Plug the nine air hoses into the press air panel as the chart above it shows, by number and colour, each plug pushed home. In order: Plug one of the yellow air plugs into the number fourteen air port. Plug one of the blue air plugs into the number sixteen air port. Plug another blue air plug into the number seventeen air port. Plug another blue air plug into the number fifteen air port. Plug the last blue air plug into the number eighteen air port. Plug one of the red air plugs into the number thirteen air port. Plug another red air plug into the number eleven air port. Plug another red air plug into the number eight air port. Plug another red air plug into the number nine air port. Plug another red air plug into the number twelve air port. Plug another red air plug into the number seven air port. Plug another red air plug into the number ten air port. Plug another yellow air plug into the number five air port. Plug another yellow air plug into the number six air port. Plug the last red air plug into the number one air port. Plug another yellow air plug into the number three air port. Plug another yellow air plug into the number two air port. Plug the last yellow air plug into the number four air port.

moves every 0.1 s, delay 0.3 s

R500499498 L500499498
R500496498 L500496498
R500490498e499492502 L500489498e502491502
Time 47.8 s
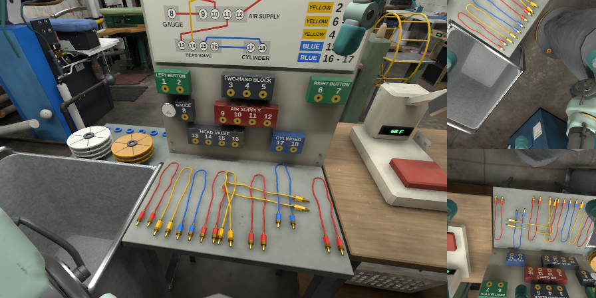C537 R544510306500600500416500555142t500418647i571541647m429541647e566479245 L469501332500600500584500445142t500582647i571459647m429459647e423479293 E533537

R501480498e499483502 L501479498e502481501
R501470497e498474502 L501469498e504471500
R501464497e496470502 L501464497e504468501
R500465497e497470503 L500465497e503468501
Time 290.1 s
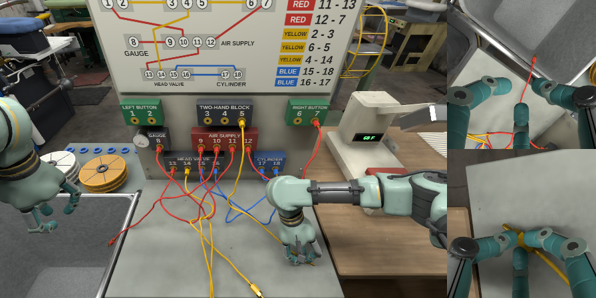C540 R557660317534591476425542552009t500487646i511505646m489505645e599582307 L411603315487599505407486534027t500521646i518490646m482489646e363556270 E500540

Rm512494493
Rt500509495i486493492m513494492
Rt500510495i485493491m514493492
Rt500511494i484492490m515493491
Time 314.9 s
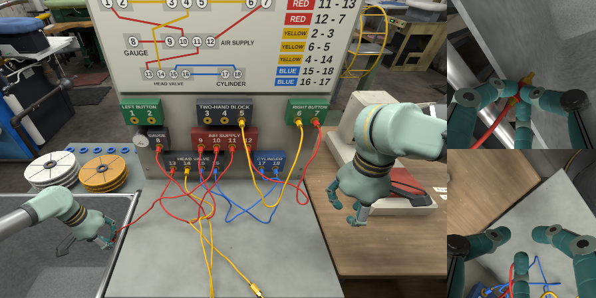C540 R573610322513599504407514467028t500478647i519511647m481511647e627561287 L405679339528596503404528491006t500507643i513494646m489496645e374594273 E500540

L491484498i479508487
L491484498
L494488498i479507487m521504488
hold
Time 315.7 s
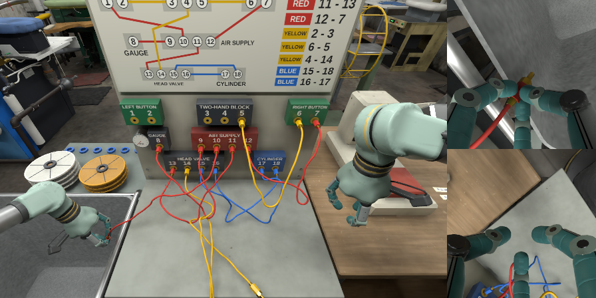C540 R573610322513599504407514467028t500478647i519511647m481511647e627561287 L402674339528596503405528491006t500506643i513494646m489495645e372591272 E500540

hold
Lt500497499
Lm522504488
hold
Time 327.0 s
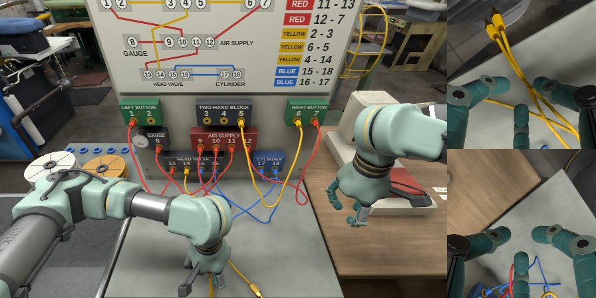C540 R573610322513599504407514467028t500478647i519511647m481511647e627561287 L492649304500600500400500499031t500523647i520488647m480488647e423588314 E500540

L499521499
L499517498
L499511498
hold
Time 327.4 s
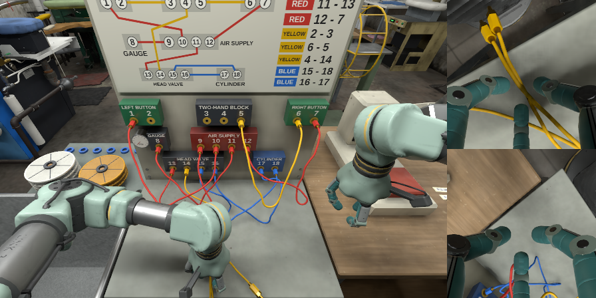C540 R573610322513599504407514467028t500478647i519511647m481511647e627561287 L492656304500600500400500498031t500523647i520488647m480488647e423593312 E500540

L499501499
Lt500495500i496502500m504503500
Lt500494500i495503500m505503500
Lt500494500i495503500m505503500
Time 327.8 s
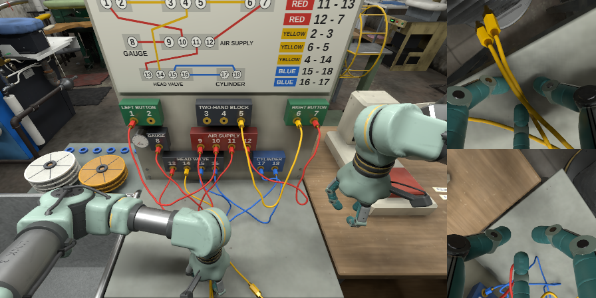C540 R573610322513599504407514467028t500478647i519511647m481511647e627561287 L492660304500600500400500499031t500523647i520488647m480488647e422596311 E500540

Lt500494500i495503500m506503500
Lt500494500i495503500m506503500
Lt500494500i495503500m506503500
Lt500494499i495503499m506504499
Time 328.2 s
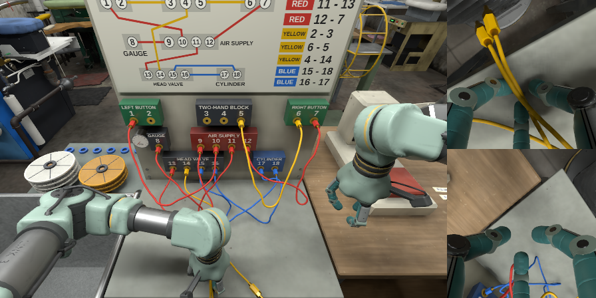C540 R573610322513599504407514467028t500478647i519511647m481511647e627561287 L492660304500600500400500499019t500517647i515491647m485491647e422596310 E500540

Lt500494499i495503499m506504499
Lt500495500i495503500m505503500
Lt500495500m505503500
Lt500494499i495503499m506504499
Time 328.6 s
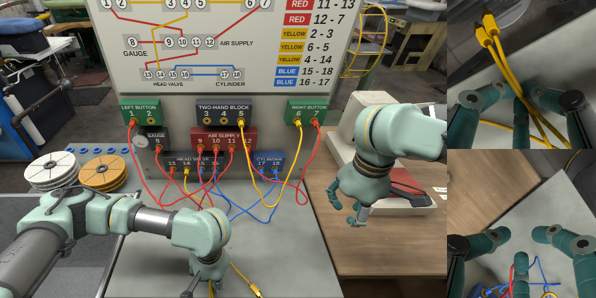C540 R573610322513599504407514467028t500478647i519511647m481511647e627561287 L492660304500600500400500499004t500509647i509494647m492495647e422596310 E500540

Lt500493499i493504498m506504498
Lt500498499i495504498
Lt500491495i489508493m511507493
Lt500484491i481512487m519512487
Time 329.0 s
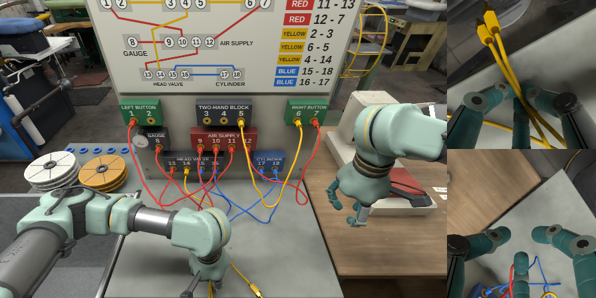C540 R573610322513599504407514467028t500478647i519511647m481511647e627561287 L492660304500600500400500499000t500506648i508494648m495496648e422596310 E500540

Lt500480488i476515482m524515481
hold
hold
L499498499500501500500
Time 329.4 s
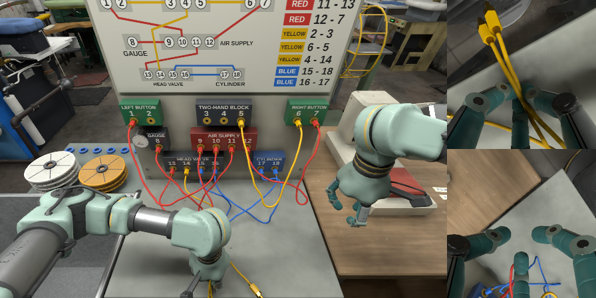C540 R573610322513599504407514467028t500478647i519511647m481511647e627561287 L492660304500600500400500499000t500505647i506495648m496496648e422596311 E500540

L499491498501501500500
L498483497502501500500
L497472495503502500500e499483508
L495464495504502500500
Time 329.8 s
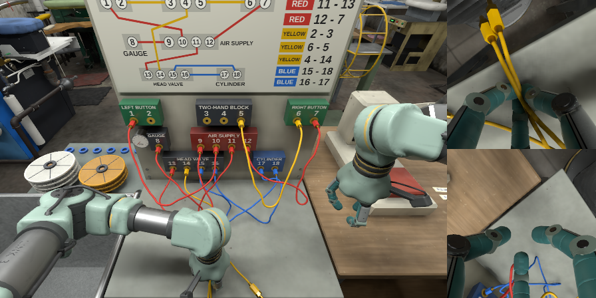C540 R573610322513599504407514467028t500478647i519511647m481511647e627561287 L492660304500600500400500499000t500505647i506496648m496496648e422596311 E500540

L491459498504505500500
L487458503503507500500
L483460508502510500500
L481462512501512500500
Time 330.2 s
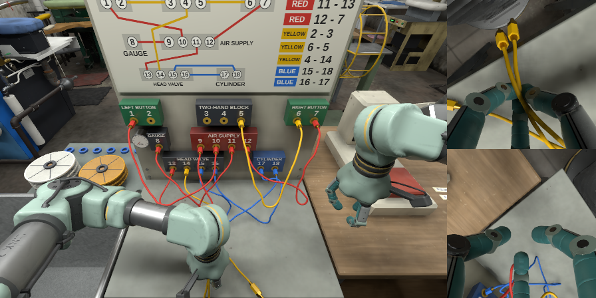C540 R573610322513599504407514467028t500478647i519511647m481511647e627561287 L491652303500600503400500501000t500505647i506496648m496496648e422592312 E500540

L481467512500511501500
L484473511500510501500
L489482507
L494489503500504500500
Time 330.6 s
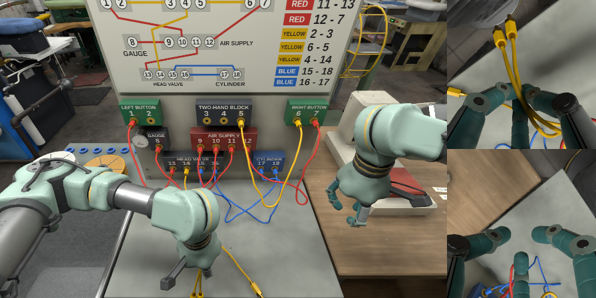C540 R573610322513599504407514467028t500478647i519511647m481511647e627561287 L487640306501600506401500511000t500505647i506496648m496496648e418581315 E500540

hold
hold
hold
hold
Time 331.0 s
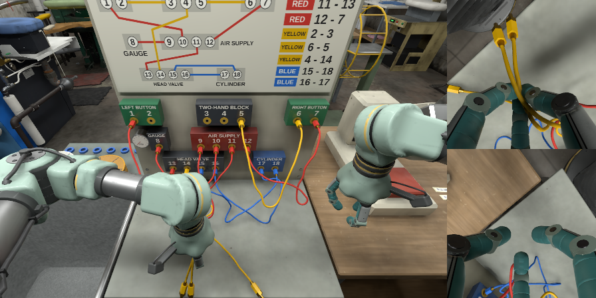C540 R573610322513599504407514467028t500478647i519511647m481511647e627561287 L484635309500600505402499518000t500505647i506496648m496496648e414575315 E500540

hold
hold
hold
hold
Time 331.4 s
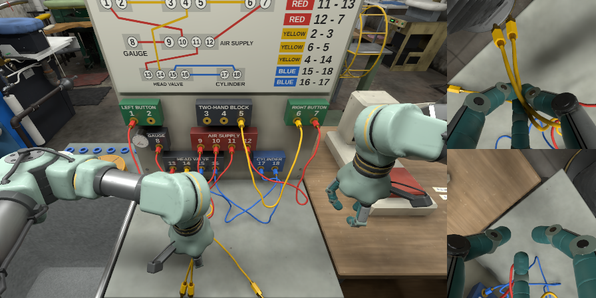C540 R573610322513599504407514467028t500478647i519511647m481511647e627561287 L483635309500600505402499518000t500505647i506496648m496496648e414575315 E500540

L493499501500504500500
L487499503500509501500e486508493
L477500506500515501500e476508488
L470500509500521501500e470511483
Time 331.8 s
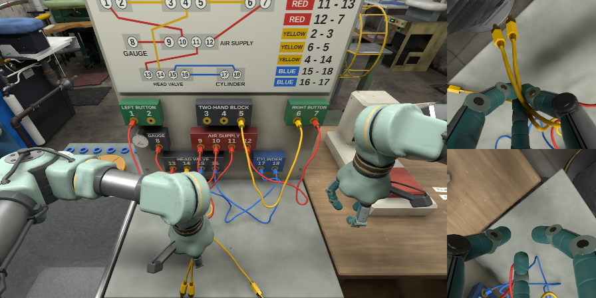C540 R573610322513599504407514467028t500478647i519511647m481511647e627561287 L483635309500600505402499518000t500505647i506496648m496496648e414575315 E500540

L463501511500525501500
L458503513500529502500
L457505513501529502500
L458508512501529502500
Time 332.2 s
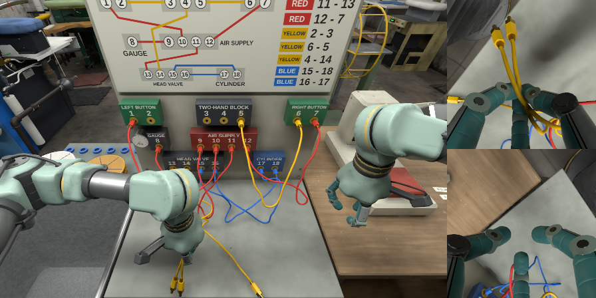C540 R573610322513599504407514467028t500478647i519511647m481511647e627561287 L477635311500600505406499533000t500505647i506496648m496496648e408577313 E500540

L462511511501526502500
L468514510500523502500
L477518509500518501500
L486521508500513501500
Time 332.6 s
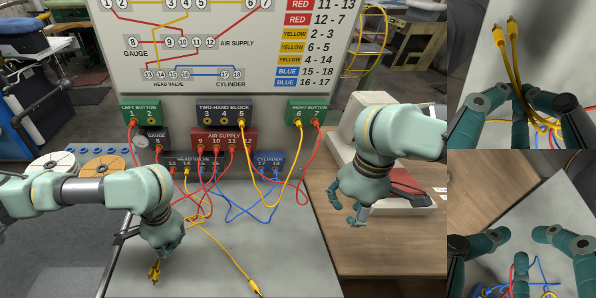C540 R573610322513599504407514467028t500478647i519511647m481511647e627561287 L465637315500600505420497560000t500505647i506496648m496496648e397580305 E500540

L495524507501509500500
L502525507e506524494
L507526508501503500500e511525497
L510525509e515524500
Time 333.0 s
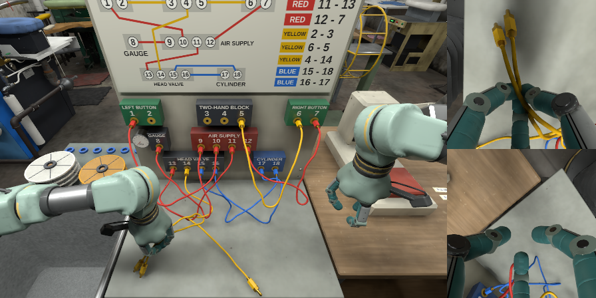C540 R573610322513599504407514467028t500478647i519511647m481511647e627561287 L458643318500600505433496574000t500505647i506496648m496496648e390585298 E500540

L511524510e516521501
L511521509e515518501
L509518507500500500500
L507514506t500482489i478514483m523515482
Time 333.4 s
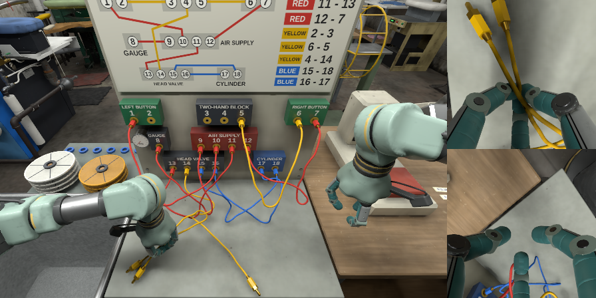C540 R573610322513599504407514467028t500478647i519511647m481511647e627561287 L460650321500600505436496577000t500505647i506496648m496496648e392592297 E500540

L504509503t500493494i488508490m512509489
Lt500515499i508496497m490496497
Lt500530501i523487499m476488499
L500499499t500525500i525485501m475486500
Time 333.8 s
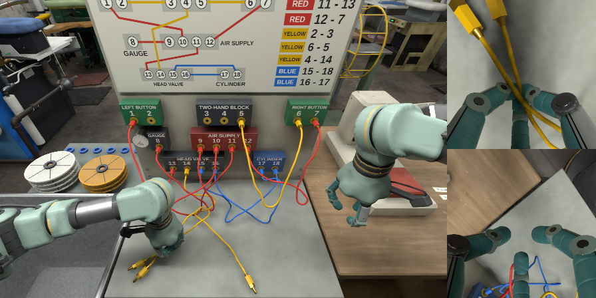C540 R573610322513599504407514467028t500478647i519511647m481511647e627561287 L462657324500600505436496577000t500505647i506496648m496496648e396597297 E500540

Lt500516499i518489501
Lt500505499
Li502499500m497498500
hold
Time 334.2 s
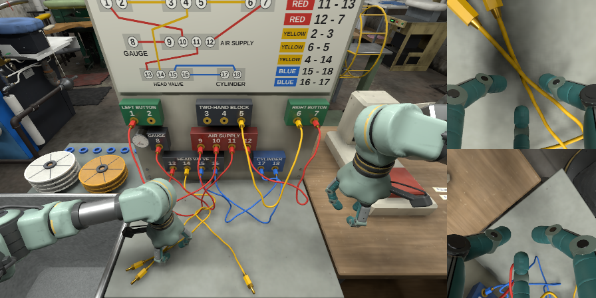C540 R573610322513599504407514467028t500478647i519511647m481511647e627561287 L463657324500600505436496577045t500532647i527485646m475485646e397598297 E500540

L500497499
L500495499
L500490499
L499484499
L499475499
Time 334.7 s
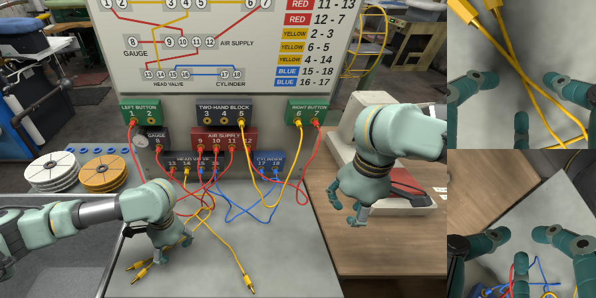C540 R573610322513599504407514467028t500478647i519511647m481511647e627561287 L463657324500600505436496577055t500535646i531482646m470483646e397597297 E500540

L499469499
L500474498
hold
hold
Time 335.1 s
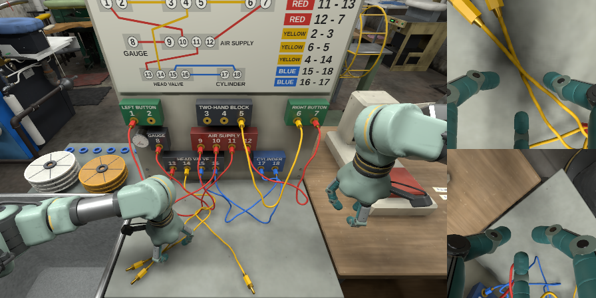C540 R573610322513599504407514467028t500478647i519511647m481511647e627561287 L463654324500600505436496577055t500535646i531482646m470483646e396595298 E500540

L499497499
hold
hold
L497494498498490501500t500509500i508496500m492495500
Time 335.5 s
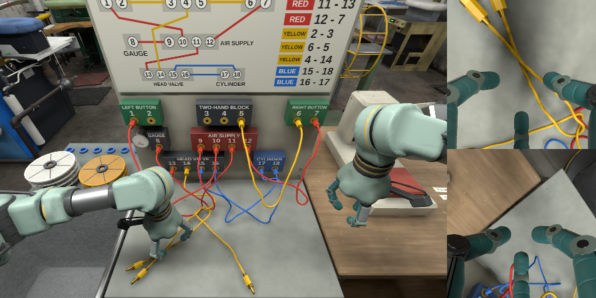C540 R573610322513599504407514467028t500478647i519511647m481511647e627561287 L463648324500600505436496577055t500535646i531482646m470483646e396590300 E500540

L494489495497478502500t500510500i509495500m491495500
L490483492495461504500
L486481490494449506500
L484483488493440508500e499469511
L483488487494436509500
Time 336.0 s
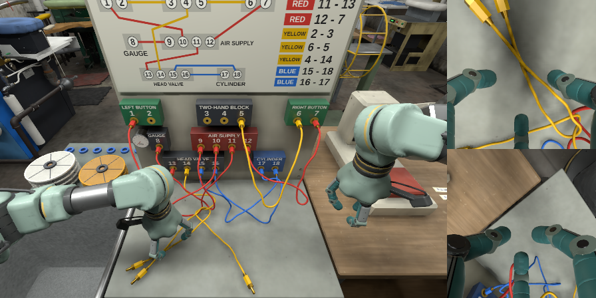C540 R573610322513599504407514467028t500478647i519511647m481511647e627561287 L462646324499600504431496572067t500542646i536480646m464479646e396589301 E500540

L482495487495434512500
L482502487496434514500
L482509487497434516500
L483515488498437517500e506491506
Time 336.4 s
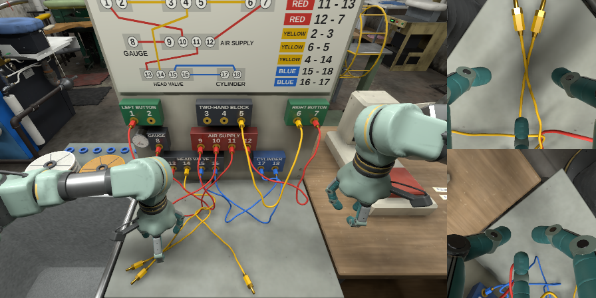C540 R573610322513599504407514467028t500478647i519511647m481511647e627561287 L458642320492600495403493524074t500545646i539478646m461478646e395579304 E500540

L485518489499445516500
L488518491500455514500
L492512493501470509500
L496506496501484505500
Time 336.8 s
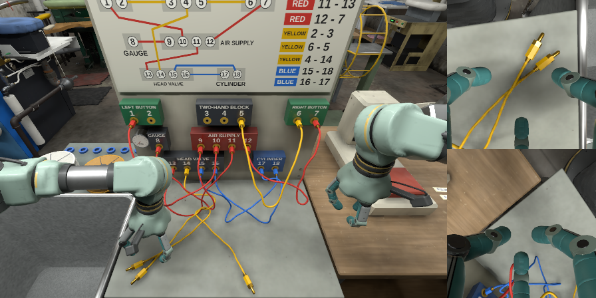C540 R573610322513599504407514467028t500478647i519511647m481511647e627561287 L452643316484597483412478457074t500545646i539478646m461478646e396572306 E500540

hold
hold
L499499499
hold
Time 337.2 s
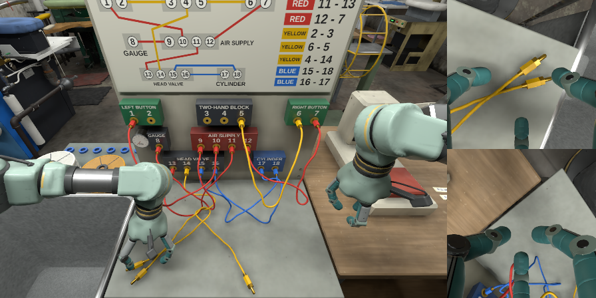C540 R573610322513599504407514467028t500478647i519511647m481511647e627561286 L450648314481595476439469427074t500545646i539478646m461478646e396572307 E500540

L498500497499500499500
L496502486497500496500
L492505474493500492500
L489507463491500489500
L487509460490500488500
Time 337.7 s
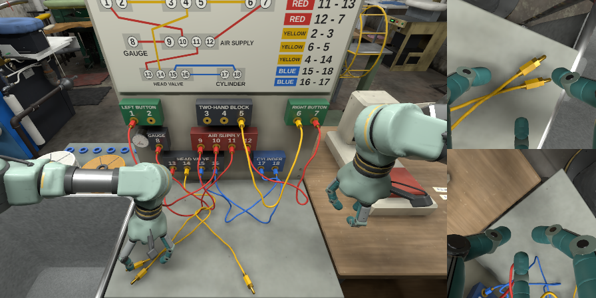C540 R573610322513599504407514467028t500478647i519511647m481511647e627561287 L449648314481595476440469426074t500545646i539478646m461478646e396572307 E500540

L490513469492500490500
L494517481
L498517492
L501514497
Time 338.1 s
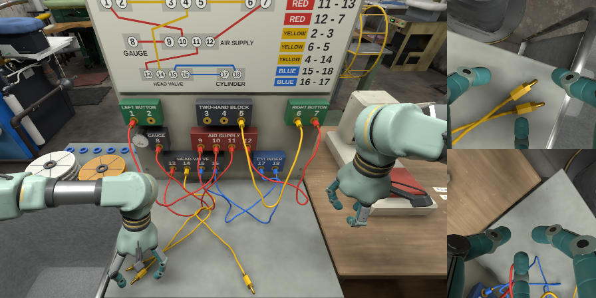C540 R573610322513599504407514467028t500478647i519511647m481511647e627561287 L446651304491594467437469429074t500545646i539478646m461478646e389576301 E500540

L503509497
L505505495
L507502493
L509501491m499498501
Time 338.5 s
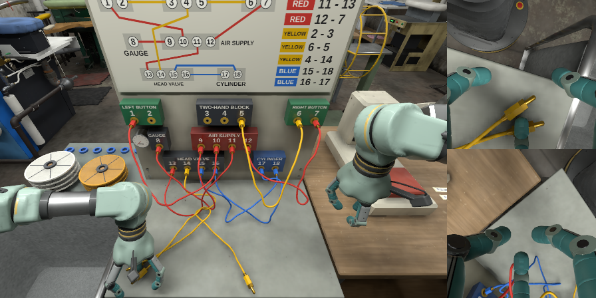C540 R573610322513599504407514467028t500478647i519511647m481511647e627561287 L446656301495593464436469430074t500545646i539478646m461478646e387580297 E500540

L510499490
L511498490t500496500i496502500m504502500
L507493493t500488500i490506500m510506500
L504488497t500488500i490506500m510506500
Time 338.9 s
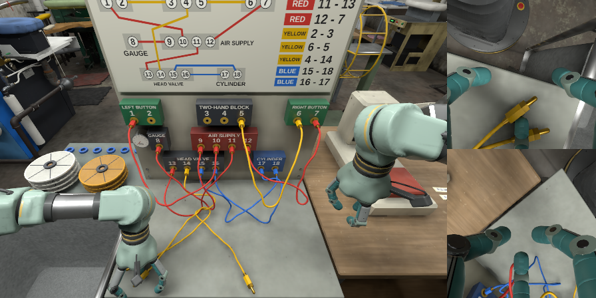C540 R573610322513599504407514467028t500478647i519511647m481511647e627561287 L448657299494593464435469430075t500545646i539478646m461477647e388581298 E500540

L503483507502500504500t500488500i490506500m510506500
L505482516503500508500t500488500i490506500m511506500e518486519
L509485523504500511500t500489500i490506500m511506500
L510490526504500512500t500498499i496502499m504502499
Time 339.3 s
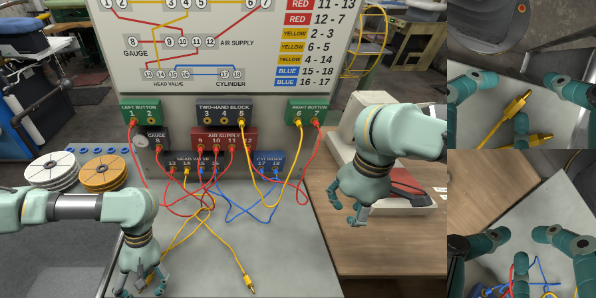C540 R573610322513599504407514467028t500478647i519511647m481511647e627561287 L450655297494593464436469430054t500534647i531483646m469482647e389581299 E500540

L510495525504500511500t500492497i490505496m510506496
L508499521503501510500t500499500i499500500m502501500
L505501515503501507500t500494499i493504498m508505498
L503501510502501505500t500490497i488507495m513507494
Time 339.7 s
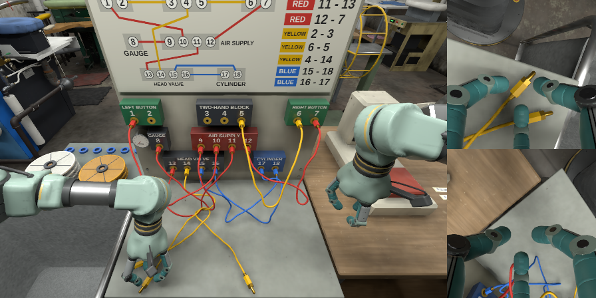C540 R573610322513599504407514467028t500478647i519511647m481511647e627561287 L452652303486593467439466429032t500523646i521488646m479488647e395577305 E500540

L501501505t500500501i500500501m501500500
Lt500505502i505497503m493496503
hold
Lt500503501
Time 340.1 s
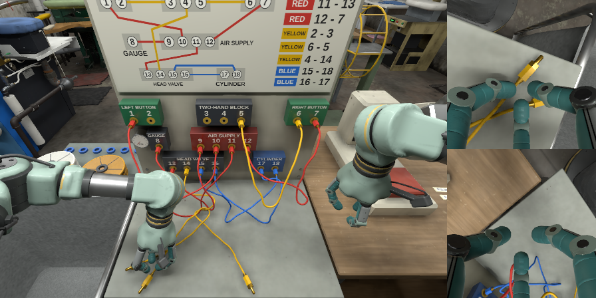C540 R573610322513599504407514467028t500478647i519511647m481511647e627561286 L454652309477593470441463428009t500514644i511494642m491494642e402575310 E500540

hold
hold
L499498500498494502500
L498498501496488503500
L497498502493482504500
